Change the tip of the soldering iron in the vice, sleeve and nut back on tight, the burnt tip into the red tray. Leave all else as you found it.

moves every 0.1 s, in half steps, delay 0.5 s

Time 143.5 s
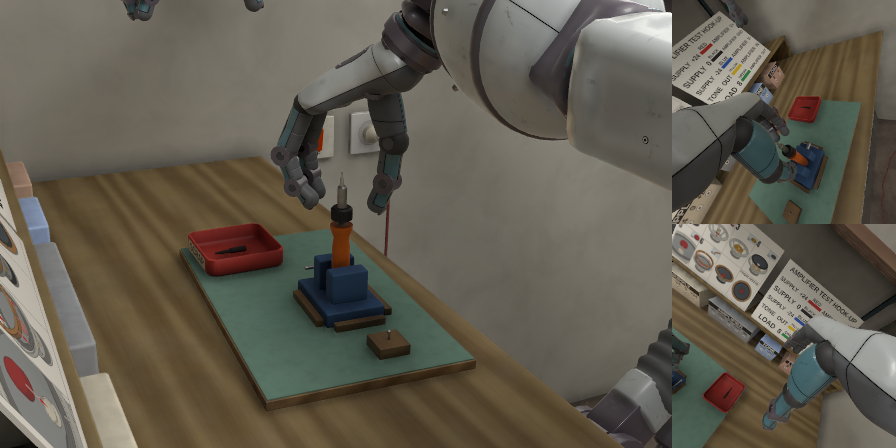C522 R458529512500600500416500445119t521486652i530630654m506630655e552433606 L502573466500600500595500470048t521475653i533407655m509408655e559525346

L500508500500470498500t500499500m500501500e476506530
L500504500500470500500t500494499i500503500m500503499
L500500502498470500500t500498500i500501500m500501500
L500500502498472500500t500497500i500501500m500501500
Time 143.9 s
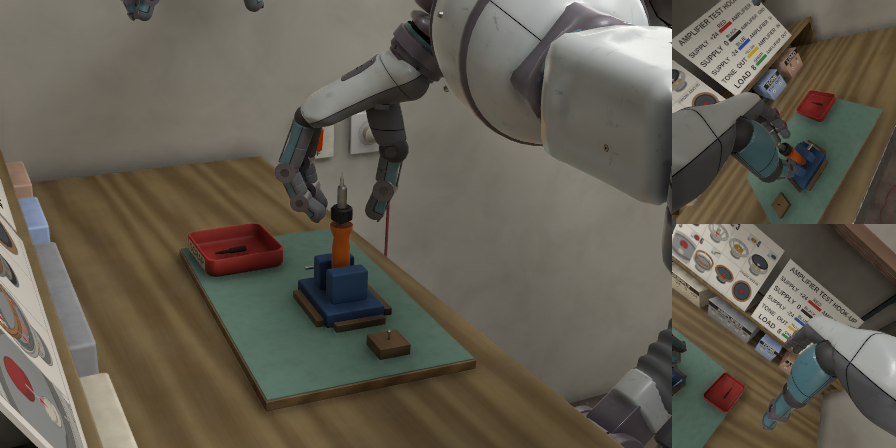C522 R458529512500600500416500445119t521486652i530630654m506630655e552433606 L502575467500600500600500493041t521473653i534411655m509412654e555528351

L500500502498482500500t500501500m500499500
Lt500501500m500499500
hold
hold
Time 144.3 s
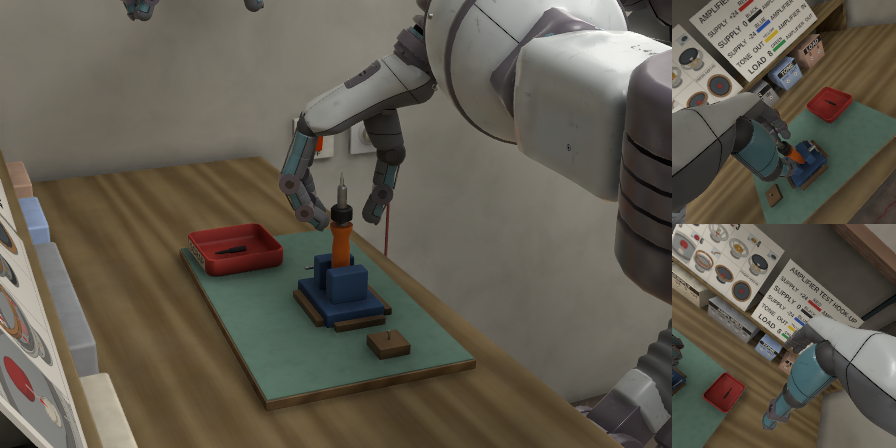C522 R458529512500600500416500445119t521486652i530630654m506630655e552434606 L502577467500600501599500513036t521470653i534413654m509414654e550530356

L500500500
hold
hold
L498500498t500497500i500503500m500503500
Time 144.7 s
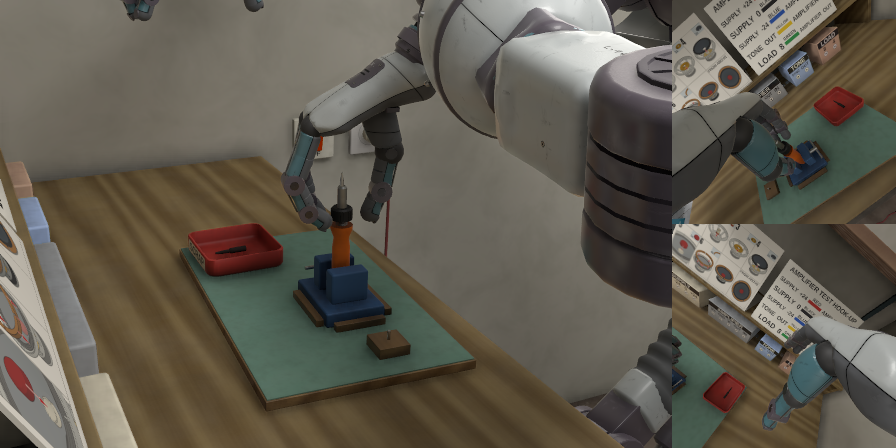C522 R458529512500600500416500445119t521486652i530630654m506630655e552434606 L502577467500600500596500526035t521469653i534414654m509414654e547531360

Lt500498500i500501500m500501500
Lt500494499i500502499m500502499
L500500500500502500500t500498500i500502500m500502500
L500500500500504500500t500497500i500504500m500504500
L500500500500506500500t500498501
L500500500500510500500t500497500i500504500m500504500
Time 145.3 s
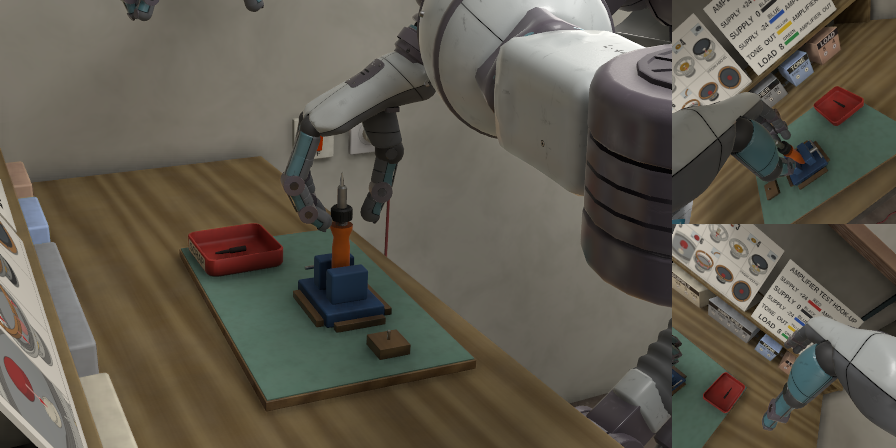C522 R458529512500600500416500445119t521486652i530630654m506630655e552434606 L502577467500600500597500526034t521469653i534415655m509415654e547531360

L500500498500520500500t500496500i500504500m500504500e514490481
L500502498502550500500t500495500i500504500m500504500
L502502498502580498500i500504500m500504500e561488432
L501500496502592500500t500501500i500504500m500499500
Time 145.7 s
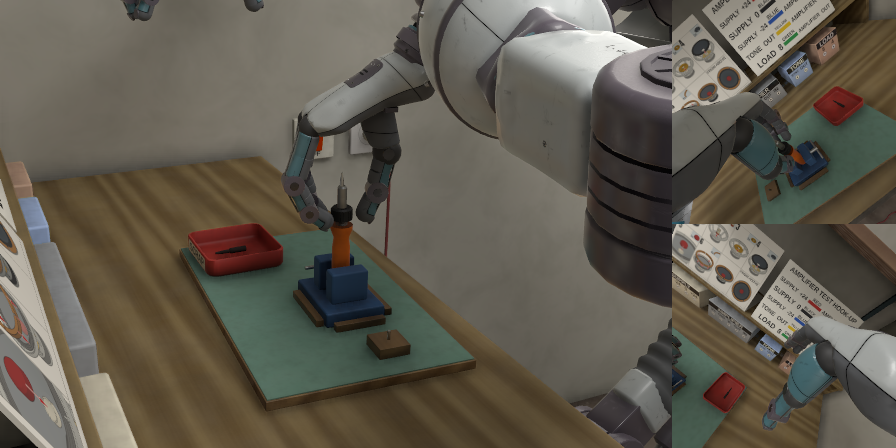C522 R458529512500600500416500445119t521486652i530630654m506630655e552434606 L501577467500600500597500525028t522465653i534417654m509417654e547530360

L502500498502592502500t499498499i500501500m501500500e559486442
L502502498504584499500t500493498i499503499m500502499
L500500498504578499500t501488497i499505498m500505498e529468471
L500500500504574499500t501489497i499506498m499506498
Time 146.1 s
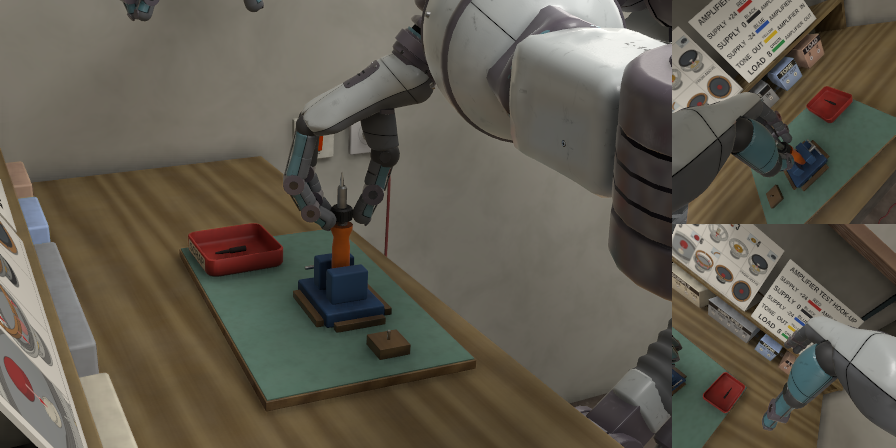C522 R458529512500600499416499445119t521486652i530630654m506630655e552434606 L501577467500600499600500505017t522461653i534423654m509423654e551529355

L500500500502572500500i499506498
L500500500502570498500m500506498
L498500500502572498500
L498500500502578500500e475548528
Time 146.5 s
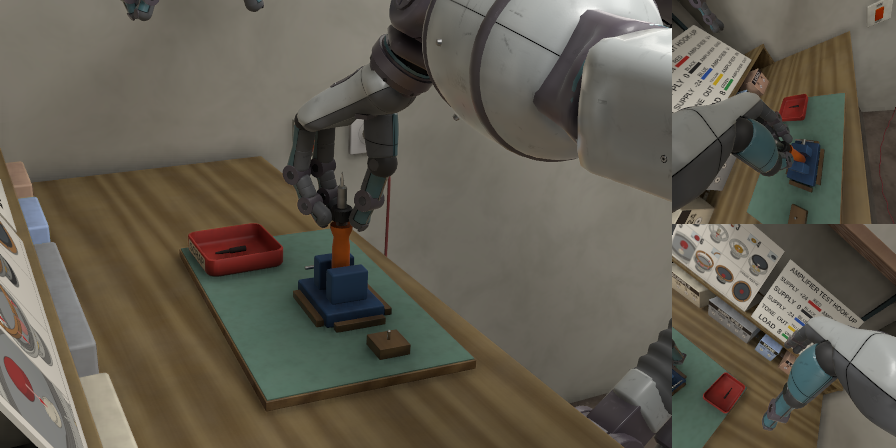C522 R458529512500600500416499445119t521486652i530630654m506630655e552433606 L502577466500600498582499443015t521458653i534423655m509423654e562525344

L500500500502582500500
L500500500500588498500
L500500502498590498500e440518566
L500500502498562498500
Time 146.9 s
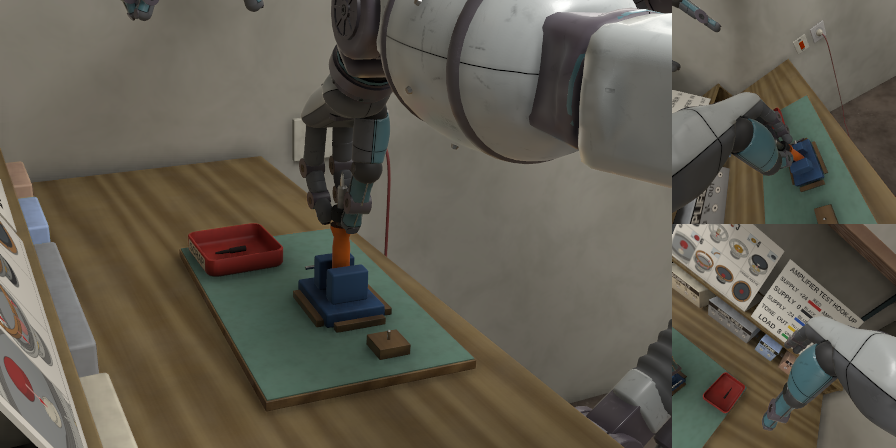C522 R458529512500600500416500445119t521486652i530630654m506630655e552434606 L501577466500600499541499409013t522457653i534424654m508424654e563522342

L500500502
L502500500498504500500
L502500500
hold
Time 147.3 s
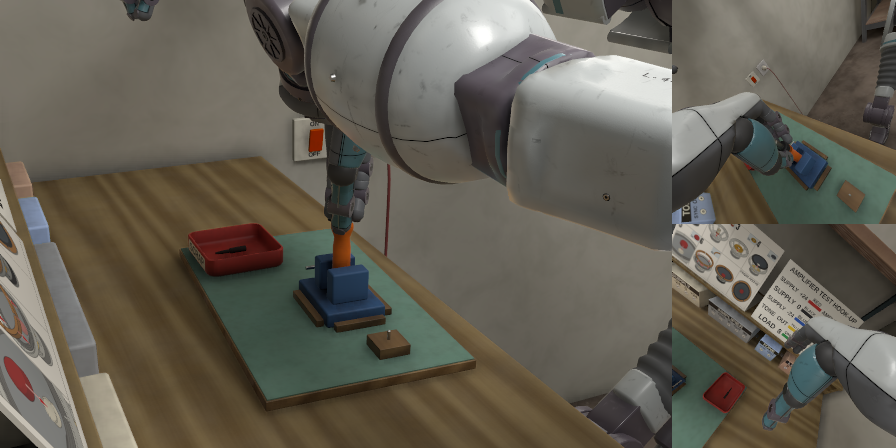C522 R458529512500600500416500445119t521486652i530630654m506630655e552434606 L501577466500600501481500402013t522458653i534424654m509424654e556532350

Lt500488497i499504499
hold
hold
Lt500490497m500503499
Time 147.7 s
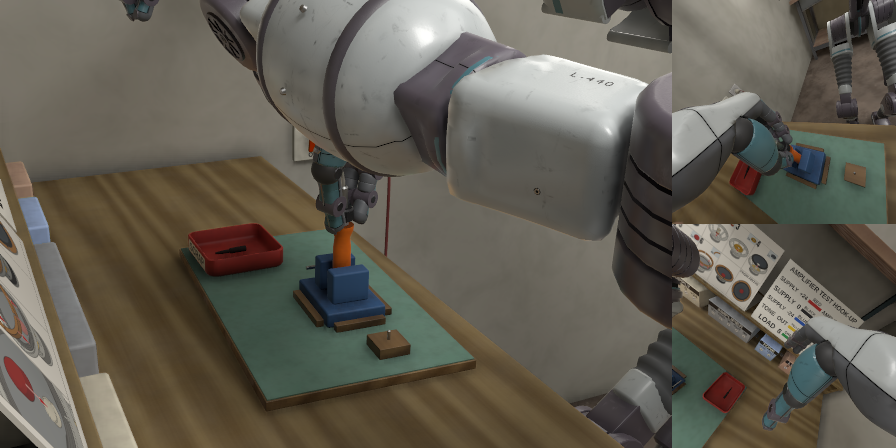C522 R458529512500600500416500445119t521486652i530630654m506630655e552433606 L501577466500600500455501411013t522458653i534425654m509425654e551533356

Lt500496499i500501500m500501500
L502500500498496500500t500501500i500499500m500499500
L502500500500484500500
L500500500500450500500t500501500i500499500m500499500e531488463
L502500498498420500500i500499500m500499500
L503498497500414500500t501502500i500497500m500497500
L504498499502420502500t500507500i500493500m500494500e545468454
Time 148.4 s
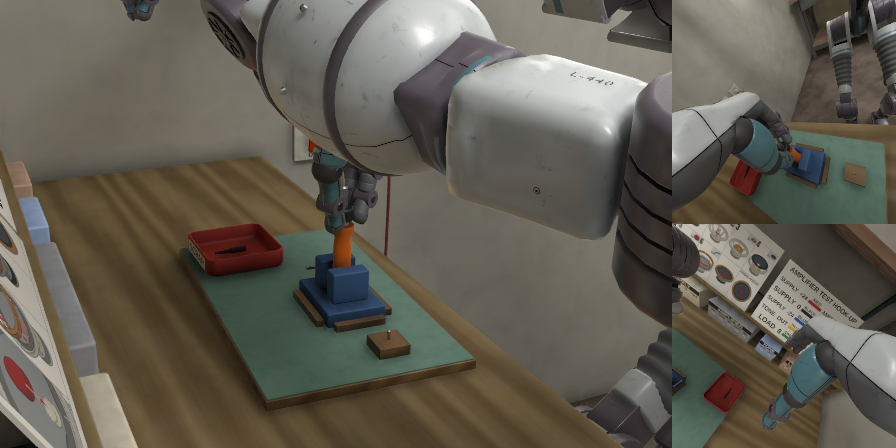C522 R458529512500600500416500445119t521486652i530630654m506630655e552434606 L501577466500600500455500411014t522459653i533424654m509424654e551533356

L500498500500424502500t500506500m500494500
L500500500500426502500i500497500m500497500e526478476
L502500502500428502500t500501500
L502500500500428502500e507504494
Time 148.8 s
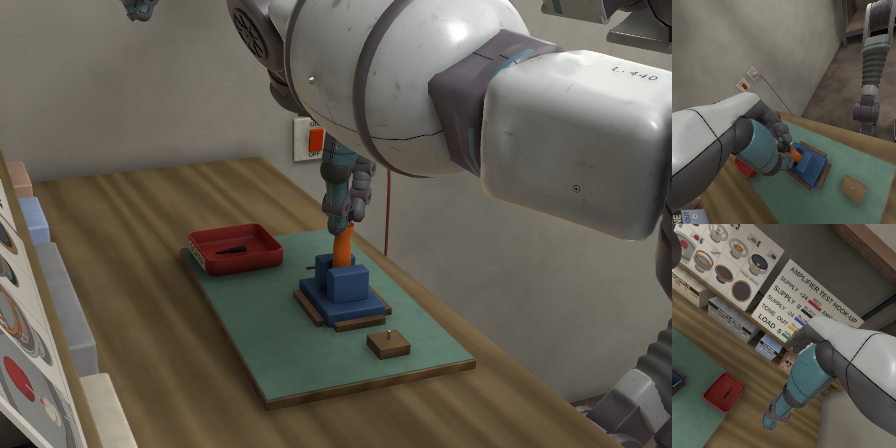C522 R458529512500600499416500445119t521486652i530630654m506630655e552434606 L501577466501600499487499401017t521461653i534423654m509423654e556530350

L500498500500426502500
L500498502500424502500
L500498502498420502500
L498498502498414502500e453510547
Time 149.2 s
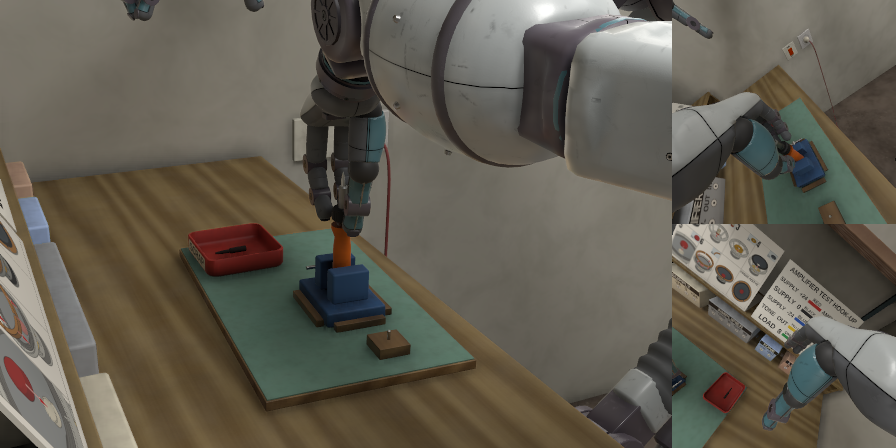C522 R458529512500600499416500445119t521486652i530630654m506630655e552434606 L501577466501600499543499410029t522467653i534417654m509417654e563524343

L498498502498406502500e438504562
L498498502498402502500
L499498504497422503500t500496500i500503500m500503500
Lt500494500i500504500m500504500
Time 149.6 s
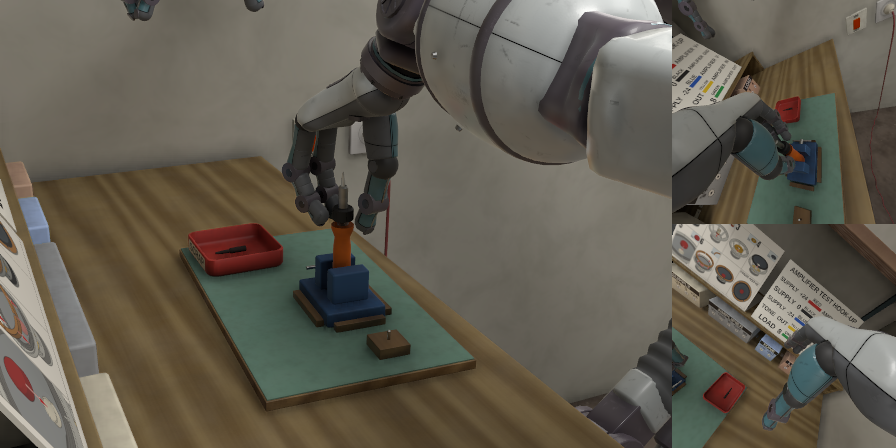C522 R458529512500600500416500445119t521486652i530630654m506630655e552434606 L502577466502600500583499445029t522467653i534417654m509417654e563525343

L500498500496496501500i500504500m500504500e490488510
L499498496498510500500t500495500i500505500m500504500e505486493
L500498498500532500500t500496500i500505500m500504500
L500500500500566500500t500498500i500505500m500504500e550490438
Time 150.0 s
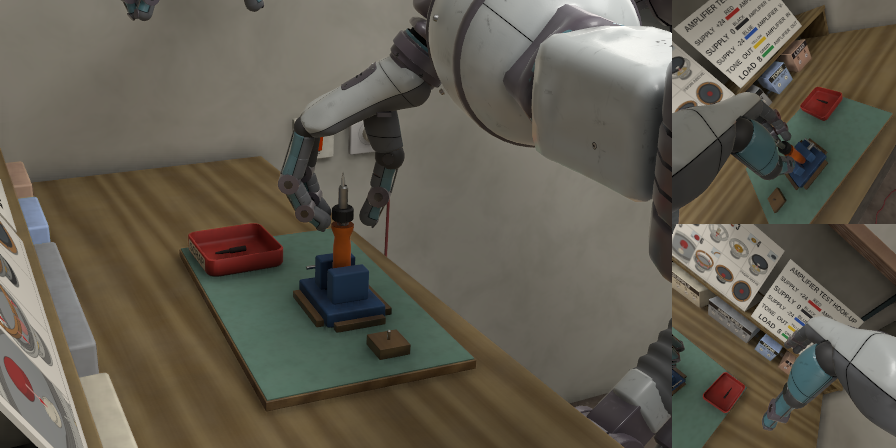C522 R458529512500600500416500445119t521486652i530630654m506630655e552434606 L502577466501600501600499509029t522467653i534417654m509417654e552529355

L500502498500590502500t499501500i500501500m500504501
L501500496502594502500t500496499i500501500m500499500e567488430
L501500496504590499500t500491498i499503499m500501499
L500500498504580499500t501487496i499507498m500504498e539472463
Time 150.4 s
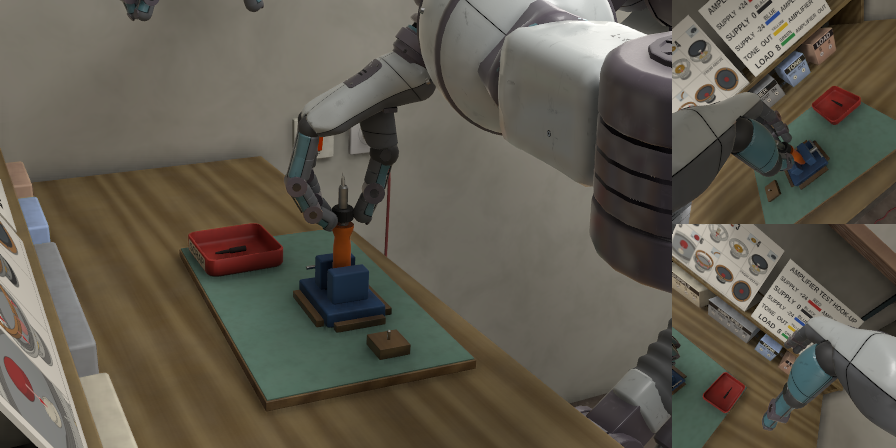C522 R458529512500600500416500445119t521486652i530630654m506630655e552434606 L502577466501600500598499521019t522461653i534422655m509422654e548528359

L500500498504574499500t500488496i499508497m500506497e524462477
L500500498502570500500t501488496i499508497
L498500500502570500500m500506498
L498500500502570500500
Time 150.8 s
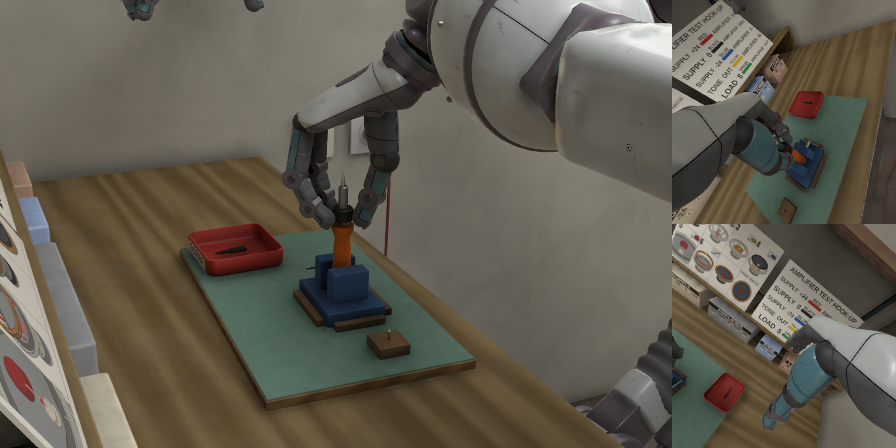C522 R458529512500600499416499445119t521486652i530630654m506630655e552434606 L501577466500600498594499465016t522460654i534424655m509425655e559525347

L498500498502570498500e482544520
L500500500502574498500
L500500500500580498500
L500500500500590500500
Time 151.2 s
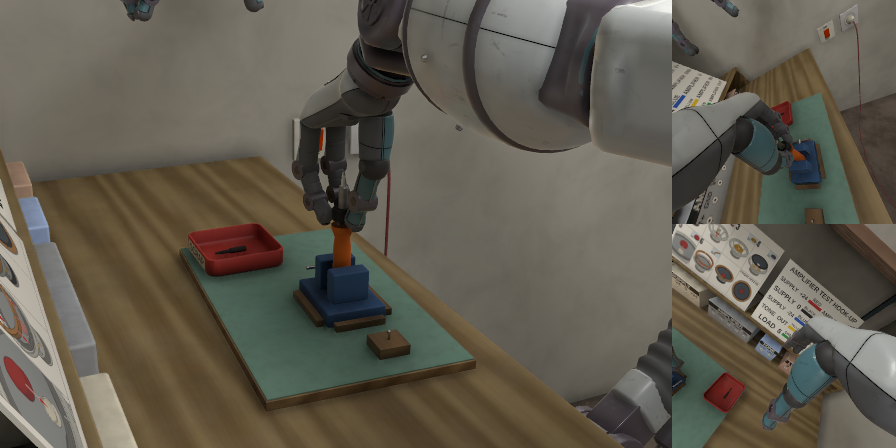C522 R458529512500600500416500445119t521486652i530630654m506630655e552434606 L501577466500600499560499420013t522457653i534424654m509424654e564519342

L498500500500588498500t500492498i499505499m500504498e444520563
L500500500500556498500t500498500i500501500m500501500
Lt500501500i500499500m500499500
L502500500498496500500
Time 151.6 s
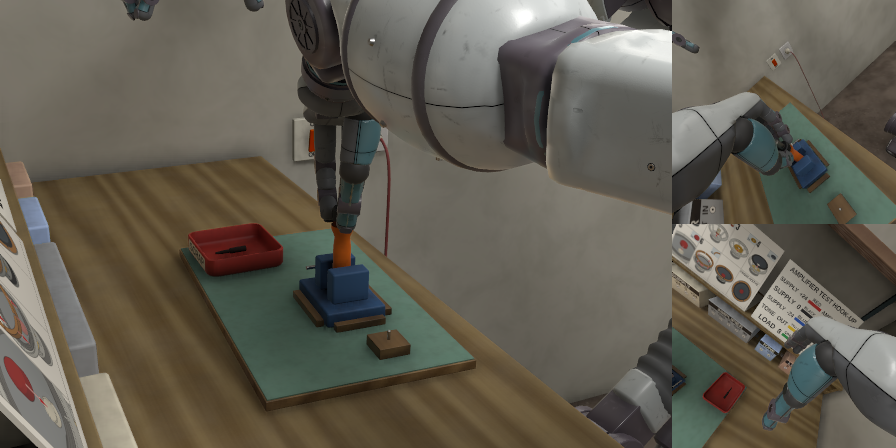C522 R458529512500600500416500445119t521486652i530630654m506630655e552434606 L501577466500600500511500401013t522458653i534425654m509425654e561527345

L500500500498480500500i500499500m500498500
L500500500498448500500t500500499i500499500e531486463
L502500500498420500500t500503500i500497500m500496500
L503498497500414500500t500507500i500494500m500494500e551468444
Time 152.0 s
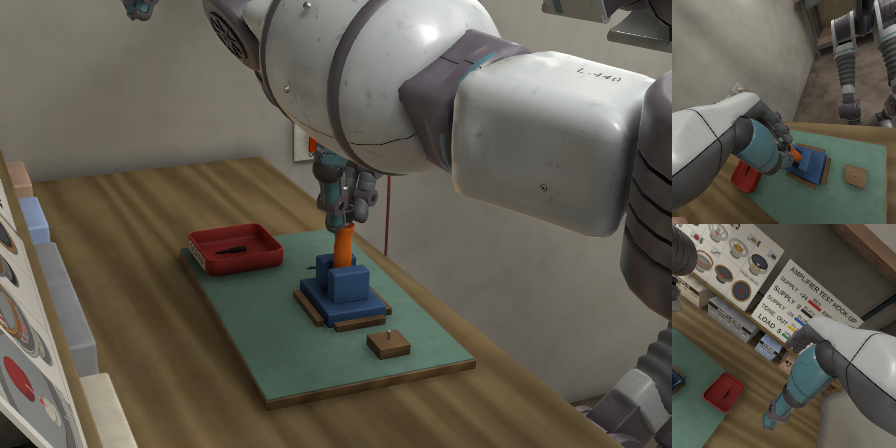C522 R458529512500600500416500445119t521486652i530630654m506630655e552433606 L501577466501600501456501410014t522458653i534424655m509425654e551532356

L502498500502420502500
L502500500502424502500i499497500
L502500502500426502500e525478474
L500498502500428502500
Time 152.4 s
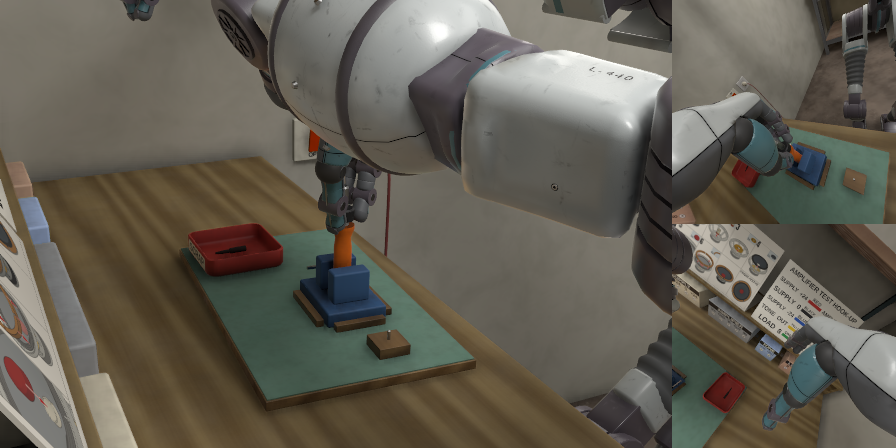C522 R458529512500600500416500445119t521486652i530630654m506630655e552434606 L501577466501600499472500404017t522460653i534423655m509423654e554531353

L500498500500428502500
L502498500500426502500
L502500502500424502500
L501500504500420502500
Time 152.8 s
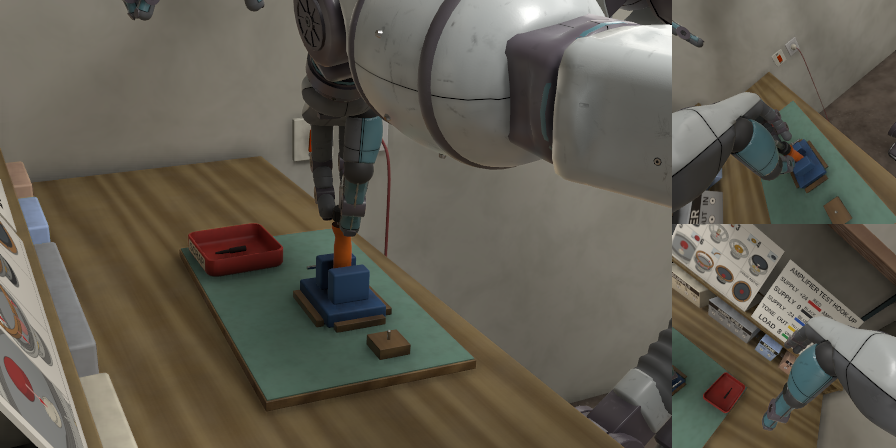C522 R458529512500600500416500445119t521486652i530630654m506630655e552433606 L501577466501600499531499405029t522466653i534417655m509417655e563524343

L499500504498414502500
L499500504498406502500e436510565
L498498502496402501500
L500498502496426501500
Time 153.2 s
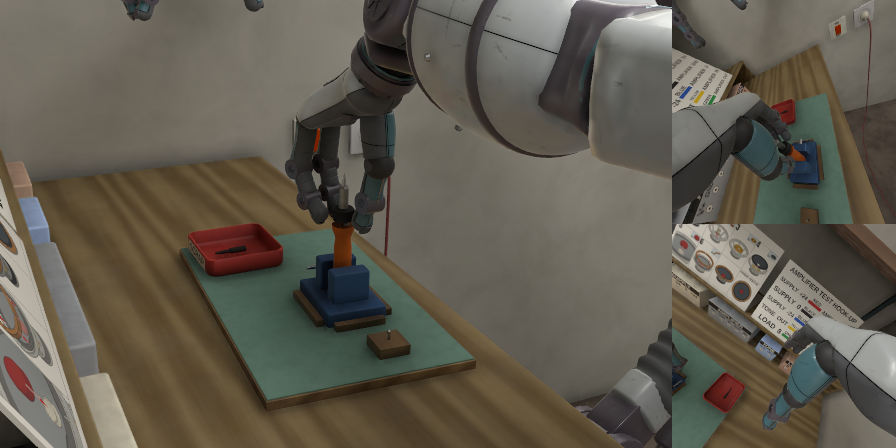C522 R458529512500600500416500445119t521486652i530630654m506630655e552434606 L502577466502600500576499435030t522467653i533417655m509417655e564522342

L500498502497464503500
hold
L500500500
hold
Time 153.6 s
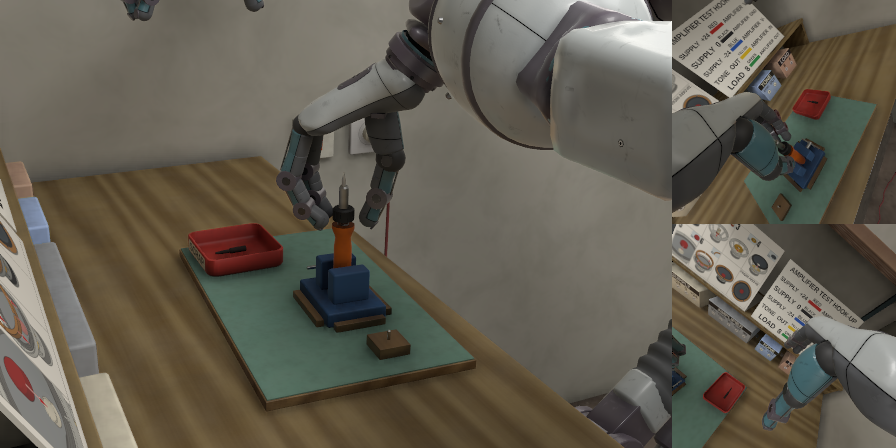C522 R458529512500600500416500445119t521486652i530630654m506630655e552434606 L502577466501600501600499493030t522467653i533417655m509417655e555526351

hold
hold
hold
hold
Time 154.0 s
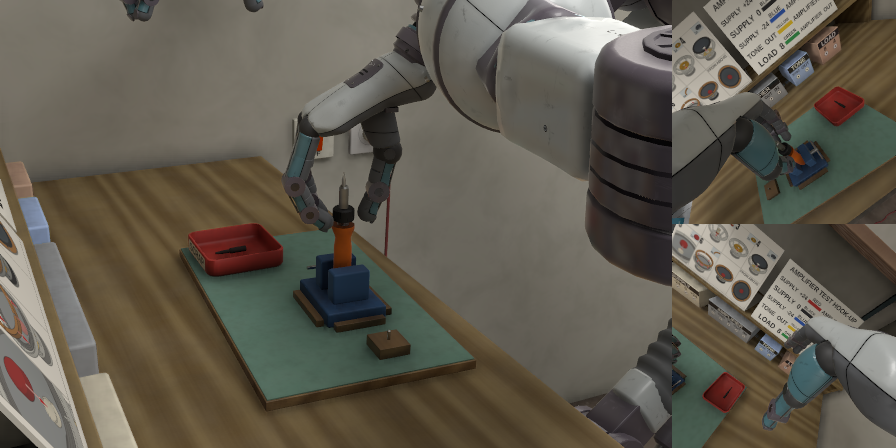C522 R458529512500600500416500445119t521486652i530630654m506630655e552433606 L501577466500600500596500527030t522467653i533417655m509417655e547528360

L502500500500502500500t500496500i500504500m500504500
L502500502500504500500t500495500i500505500m500505500
L502500502500504500500i500505500m500505500
L500500500500504500500t500496500i500505500m500505500
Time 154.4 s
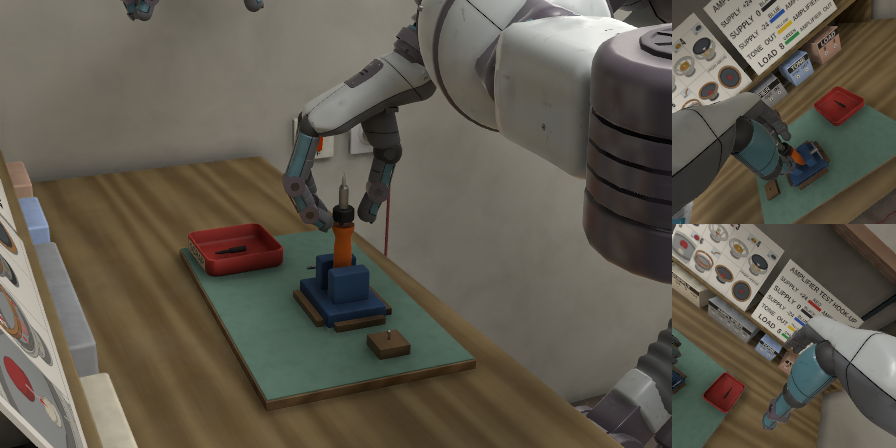C522 R458529512500600500416500445119t521486652i530630654m506630655e552433606 L501577467500600500596500526030t522467653i533417655m509417655e547527360

L500500500500508500500i500505500m500505500
L500500500500520500500t499497500i500505500m500505500e514490481
L502502500502550500500t499497501i500500499m500500499
L502502498502580498500t500498499i500502499m500502499e561488432
L502500498502592500500t501494498i499504499m500504498
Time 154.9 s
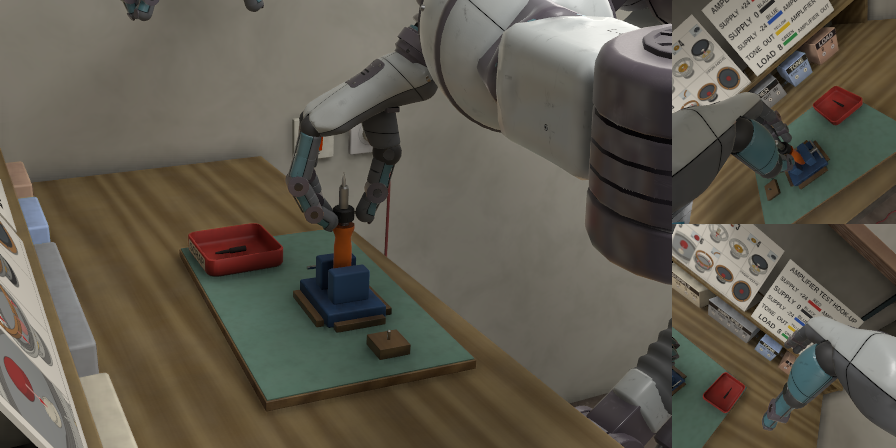C522 R458529512500600500416500445119t521486652i530630654m506630655e552433606 L502577467500600500597500524021t522463653i533422655m509421655e547527360

L502500498502592500500t501490496i499507498m500507497e559486440
L500500498504584499500t501489497i499508498e546480455
L500500498504576499500e531466471
L500500498504572499500
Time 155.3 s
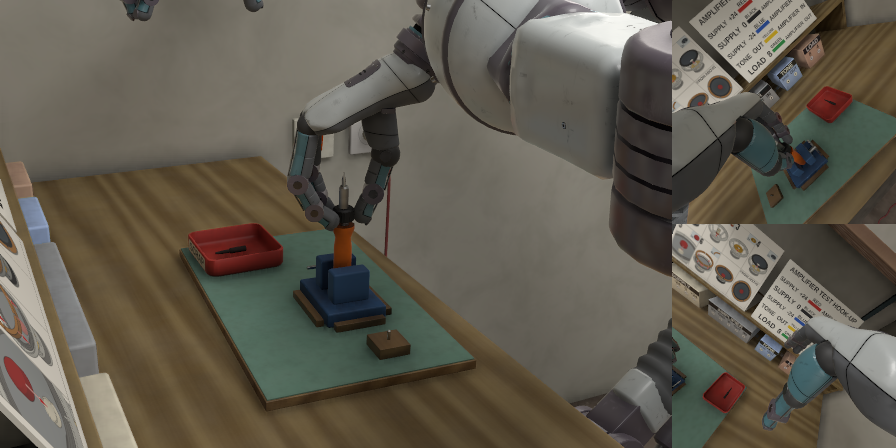C522 R458529512500600500416500445119t521486652i530630654m506630655e552433606 L502577467500600499599500513015t522461653i534425655m509425655e551526355

L500500498502570500500m499506498
L500500498502568500500
L498500500502568498500
L498500498502574498500e475548526
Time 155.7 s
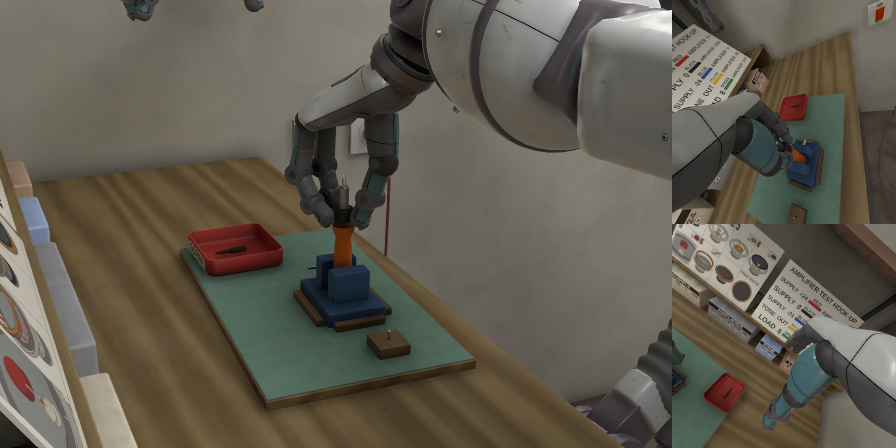C522 R458529512500600500416500445119t521486652i530630654m506630655e552434606 L502577466501600498582499443013t522459653i534426655m509425654e562522344

L498500498502578498500
L498502500500584498500
L498502500498592498500t499490497m500504499
L498500500500572498500t499495499i499503499m500502500e452512553
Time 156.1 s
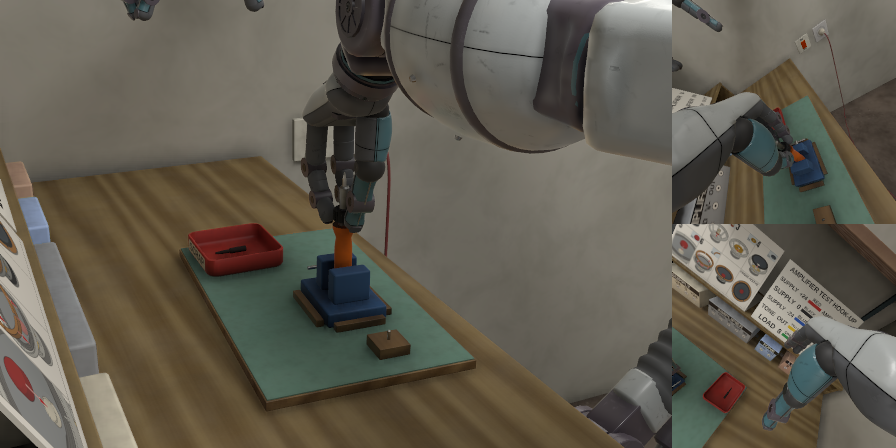C522 R458529512500600500416500445119t521486652i530630654m506630655e552433606 L502577466499600499543499410012t523459653i534426655m509426654e564519342

L498502500500536498500t500501500i500501500m500499500
L500502500498506498500i500499500
L500500500498492498500t500501500
L500500500498464500500i500499500m500499500
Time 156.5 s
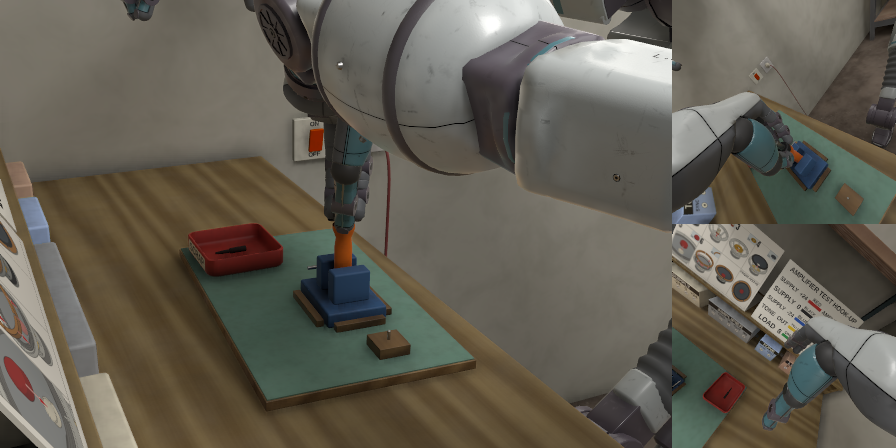C522 R458529512500600500416500445119t521486652i530630654m506630655e552434606 L501577466500600500487500401012t523459653i534426655m508426654e557529349

L502502500498430500500t500501500i500499500m500498500e543482452
L503500497500416500500t499505500i500494500m500495500
L504498499502418502500t499508500i499491499m500494500e547464451
L502498502502422502500t499505500i499494499m500495500
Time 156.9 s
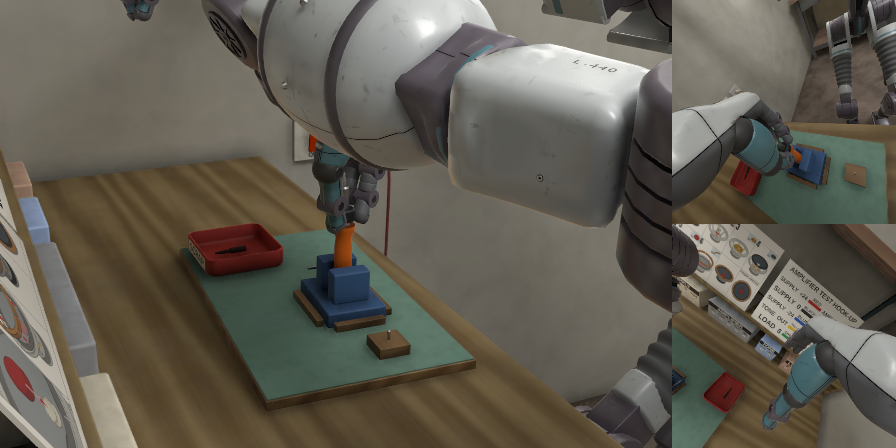C522 R458529512500600500416500445119t521486652i530630654m506630655e552434606 L501577466500600501456501410015t523460653i534425655m508425654e551531356

L502498502502426502500i500498500
L502500502502430500500e521488481
L502500502500430500500m501499500
L502498500500428502500
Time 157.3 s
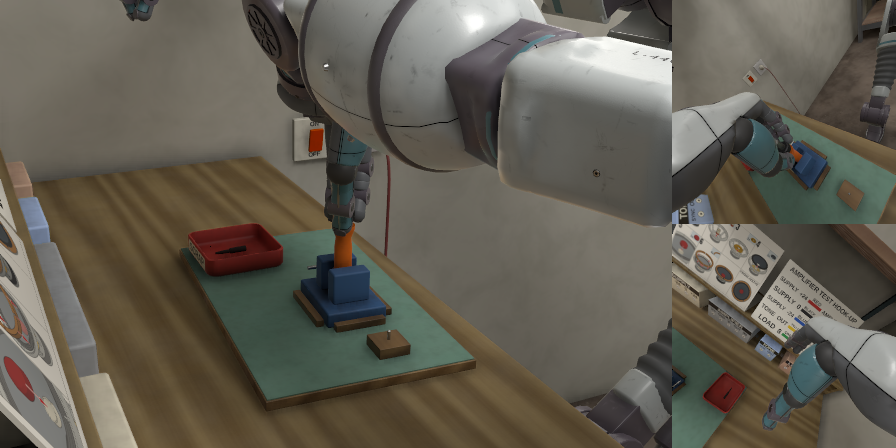C522 R458529512500600499416500445119t521486652i530630654m506630655e552434606 L501577466501600499496499400020t523462653i534422655m508423654e558527348

L500498502500426502500
L500500502498424502500
L501500504498418500500
L499498504498410500500
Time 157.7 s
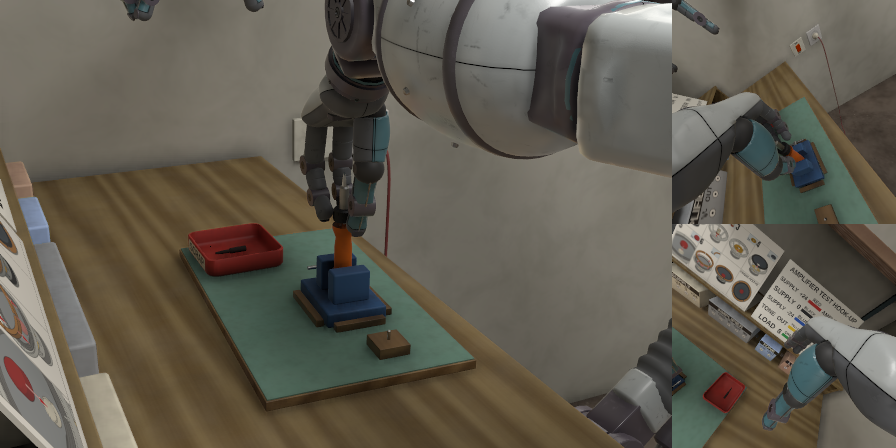C522 R458529512500600499416500445119t521486652i530630654m506630655e552434606 L502577466501600500549499413030t522467653i534417655m508418654e564520342

L498498502498404500500e430508574
L500500502497408503500t499498500i500502500m500501500
L500498502497442503500t499495500i500505500m500504500
L500500502496482501500i500505500
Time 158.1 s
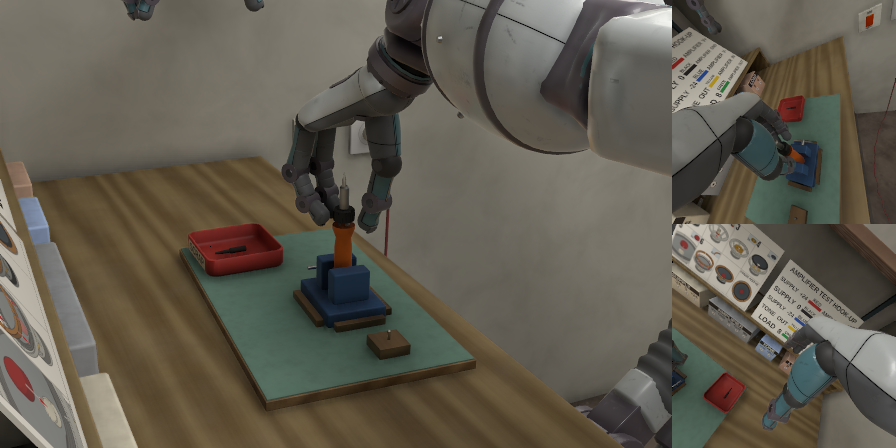C522 R458529512500600500416500445119t521486652i530630654m506630655e552433606 L502577466501600500587499451030t522467653i534417655m509417654e562522344

L500500500496504501500t500496500i500506500m500504500
L502500498498518500500t500496500i500506500m500504500e510488488
L500500498500550500500t500496500i500506500m500504500
L500500498500582500500t500496500i500501500m500505500e561488432
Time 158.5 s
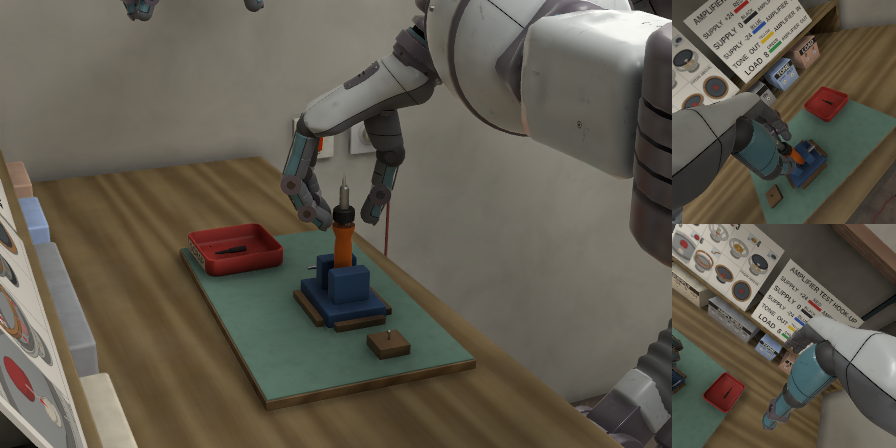C522 R458529512500600500416500445119t521486652i530630654m506630655e552433606 L502577467501600501599499517030t522467653i534417655m509417654e549526357

L502500498502594500500t500499500i499502500m499500500
L502500498502592500500t500495498i499503499m500501499e560484438
L500500498502586500500t501490497i499507498m500504498
L498500498504578499500t501489496i499508497m500506497e532466469
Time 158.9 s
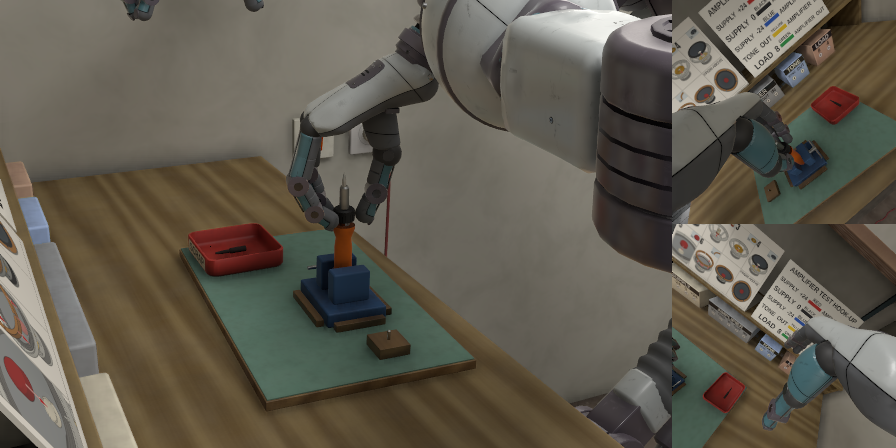C522 R458529512500600500416500445119t521486652i530630654m506630655e552434606 L502577467500600500598500519018t521462653i534424655m509422654e548525358

L498500498504572499500
L498498498504570499500t500488497m499506498
L498498498504570499500
L498500498502570500500
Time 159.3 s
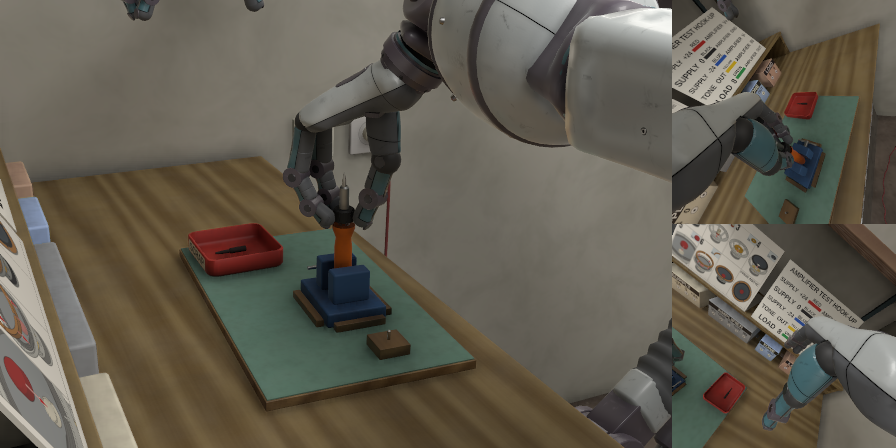C522 R458529512500600500416499445119t521486652i530630654m506630655e552434606 L502577466500600498590499457014t522459653i534426655m509423654e560522345

L496500499500572498500m500505498e475548526
L496500501500578498500
L496500501502586498500
L496500501502592498500t499489497e446534561
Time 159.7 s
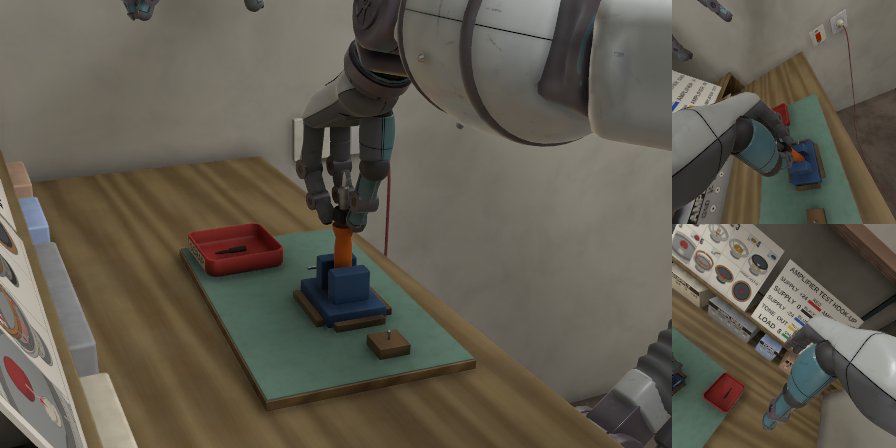C522 R458529512500600500416499445119t521486652i530630654m506630655e552434606 L502577466500600499560499420012t522459652i534428654m509424654e564517342

L498500502500574498500t500495499i499503499m500503499
L498500502500538498500t500501500i500499500m500501500
L498500502498506500500m500499500
L500500500498490500500
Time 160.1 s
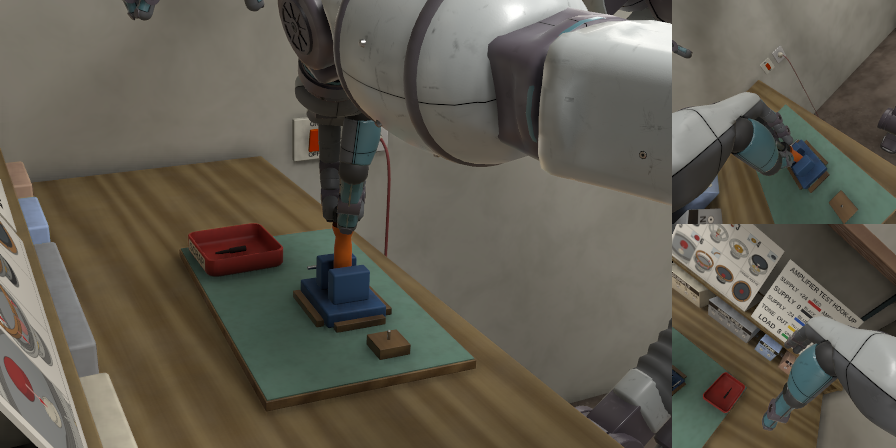C522 R458529512500600500416500445119t521486652i530630654m506630655e552434606 L502577466500600499503499400012t522458653i534427655m508425654e559525346

L500500500500464500500t499500500i500499500m500498500e521488475
L500500500500432500500t500501500i500498500m500498500
L502498500500416500500t500505500i500494500m500495500e549468444
L502500500502418500500t499508499i499491499m500494500
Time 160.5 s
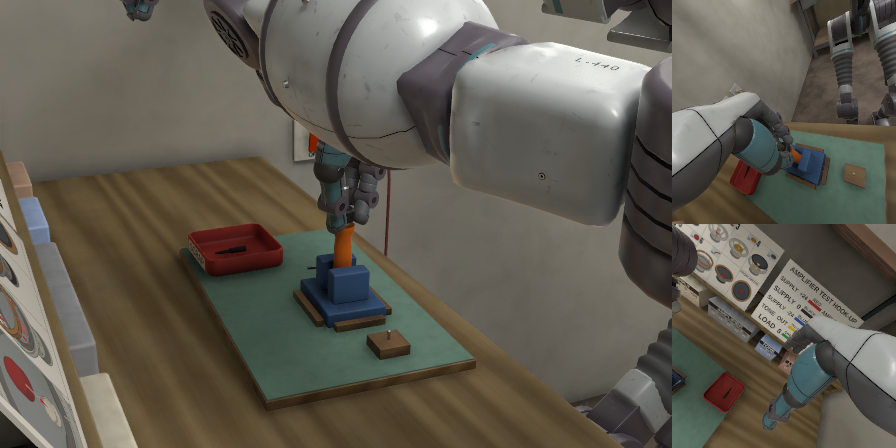C522 R458529512500600500416500445119t521486652i530630654m506630655e552433606 L501577466500600500456500410013t522459653i534427655m508425654e551530356

L502500502502424502500t499506500i499493500m500496500
L502500502502428502500t499502500i500497500
L502498502500430502500e521482481
L502498500500430502500i500501500
